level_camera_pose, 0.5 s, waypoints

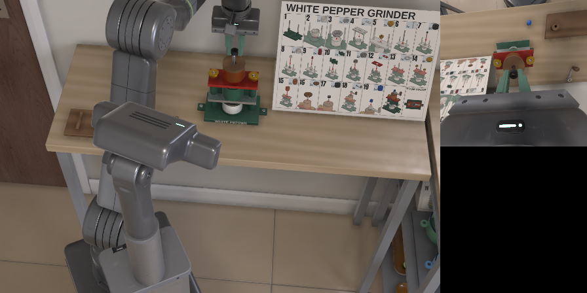R 46 1137 1143, 0 100 0, -100 0 9, 18. Base. Camera 1372, 1 80 59, 100 -1 0
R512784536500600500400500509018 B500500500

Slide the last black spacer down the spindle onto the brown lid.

R511793536500600500400500509000
